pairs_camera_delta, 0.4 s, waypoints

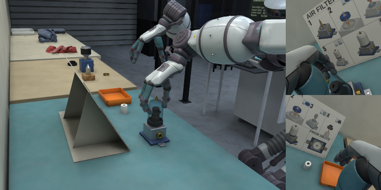R 28 -165 1226, -4 94 34, -99 2 -15, 119, tips 21 -14 152, 30 130 154, 6 130 155. L 48 40 950, -3 94 33, 79 -18 58, 60, tips 22 -18 153, 34 -98 155, 8 -98 155. Camera 1293, 4 -94 -34

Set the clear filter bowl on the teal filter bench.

R: position x=+0 y=+0 z=+0 index index_x=+0 index_y=+0 index_z=+0 middle middle_x=+0 middle_y=+0 middle_z=+0 | L: position x=+1 y=-1 z=+0 rotation rx=-1.0 ry=+40.7 rz=+15.2 grip=+1 thumb thumb_x=+1 thumb_y=+1 thumb_z=+0 index index_x=+0 index_y=+0 index_z=+0 middle middle_x=+0 middle_y=-1 middle_z=+0
